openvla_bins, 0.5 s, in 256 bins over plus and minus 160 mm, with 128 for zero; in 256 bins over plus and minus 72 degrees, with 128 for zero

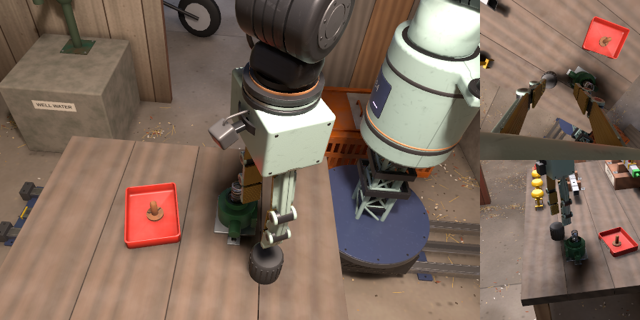R 34 84 601, -5 68 73, -35 -70 62, 78. Camera 620, 5 -69 -73

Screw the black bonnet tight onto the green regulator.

136 157 128 128 128 128 113
